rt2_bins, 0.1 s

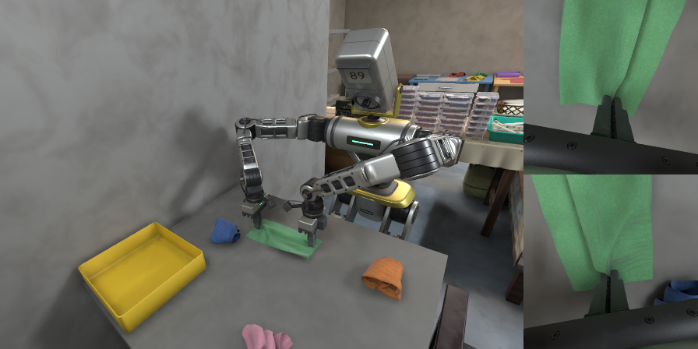R 412 -254 16, 0 0 -100, 98 18 0, 3. L 368 -37 20, 1 0 -100, -99 -15 -1, 4. Base. Camera 943 330 637, -63 -63 -45, -68 73 -8

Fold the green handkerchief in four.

0 126 128 128 128 128 128 243 126 128 128 128 128 128 243 128 128 128
